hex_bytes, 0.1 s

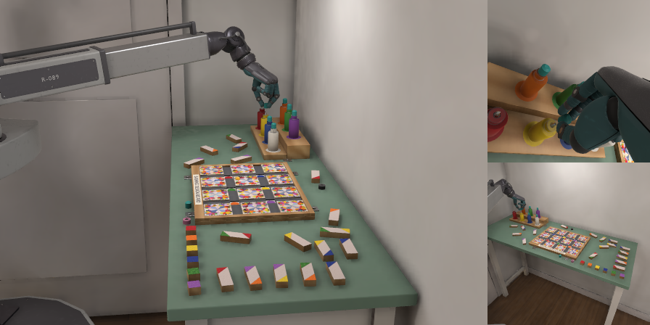R 73 432 1781, 0 100 0, 96 0 -27, 8, tips 15 37 121, 24 58 122, 6 61 122, -8 29 68, -17 31 60. Base. Camera 557, 0 34 94, 100 0 0

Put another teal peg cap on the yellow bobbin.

80D7F9828800800800FFF800800800800800800800800800800800800800800800800800800
